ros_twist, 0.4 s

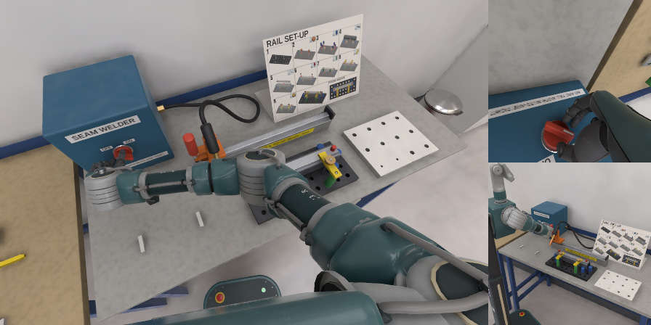R 516 302 141, 97 0 -24, -18 68 -71, 30, tips 15 24 124, 24 69 126, 6 69 125, -10 40 66, -22 39 59. Base. Head -9 59. Camera 120 -10 701, 50 -8 -86, -15 -99 0

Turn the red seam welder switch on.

twist: {linear: {x: 0.000, y: 0.000, z: 0.000}, angular: {x: 0.00, y: 0.00, z: 0.00}}
gripper: {position: 0.018}
thumb: {thumb_x: 0.000, thumb_y: 0.012, thumb_z: 0.000}
index: {index_x: 0.000, index_y: -0.020, index_z: -0.002}
middle: {middle_x: 0.002, middle_y: -0.013, middle_z: 0.000}
ring: {ring_x: 0.000, ring_y: 0.000, ring_z: 0.000}
little: {little_x: 0.000, little_y: 0.000, little_z: 0.000}
cmd_vel: {linear: {x: 0.000, y: 0.000}, angular: {z: 0.000}}
head: {pan: 0.00, tilt: 0.00}
